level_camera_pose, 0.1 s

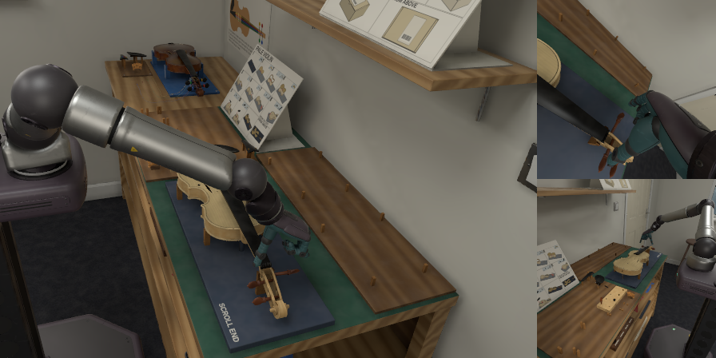R 81 650 761, -5 100 -7, 91 7 40, 71, tips 15 -12 123, 15 104 124, 6 44 74, -10 40 66, -21 39 59. Base. Camera 775, 4 52 86, 100 -8 0
R520663440495600493591507540071t500500500i500500500m500500500r500500500l500500500 B500500500

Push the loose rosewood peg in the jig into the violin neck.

R520663440500600500593500536070t500500501i501502500r500501499
